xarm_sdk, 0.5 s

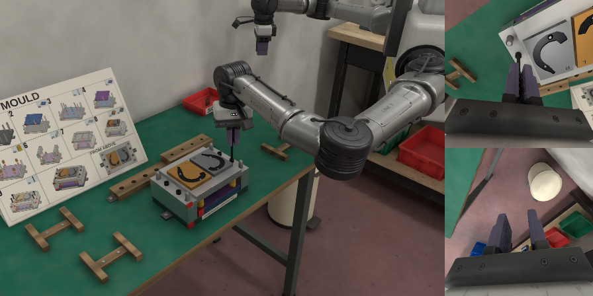R 522 -212 187, 0 1 -100, 28 -96 -1, 28. L 503 375 159, -2 4 -100, 93 37 -1, 6. Base. Camera 312 1278 754, 19 -80 -56, -97 -24 1
right.set_servo_cartesian([522.5, -212.4, 186.5, -179.7, -0.1, 16.0])
right.set_gripper_position(251)
left.set_servo_cartesian([503.0, 375.0, 158.9, -179.7, -2.3, 111.9])
left.set_gripper_position(51)
base.move(0.0, 0.0, 0.0)

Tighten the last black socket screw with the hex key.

right.set_servo_cartesian([522.6, -212.5, 186.7, -179.7, -0.1, 16.0])
left.set_servo_cartesian([503.1, 374.6, 152.9, -179.7, -2.3, 111.7])
left.set_gripper_position(0)
